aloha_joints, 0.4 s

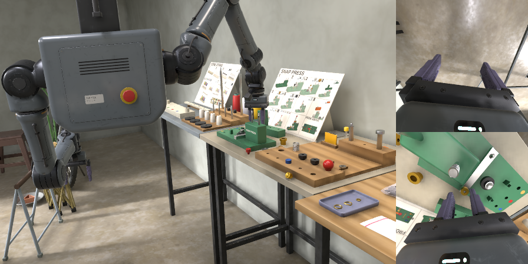R joints 147 29 138 113 4 24 163, 319 -576 874, 0 0 -100, 52 86 0, 37. L joints 7 0 -4 95 3 -102 2, 469 220 672, 0 0 -100, 0 100 0, 94. Torso joints 329. Base. Camera -1126 -71 1268, 95 -16 -26, -19 -98 -7
[0.114, 0.001, -0.076, 1.660, 0.047, -1.774, 0.029, 1.00, 2.569, 0.514, 2.404, 1.969, 0.066, 0.421, 2.842, 0.39, 0.329, 0.000, 0.000, 0.000]

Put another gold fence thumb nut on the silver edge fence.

[0.114, 0.001, -0.076, 1.661, 0.047, -1.775, 0.029, 1.00, 2.556, 0.487, 2.296, 1.945, 0.188, 0.440, 2.375, 0.39, 0.329, 0.000, 0.000, 0.000]
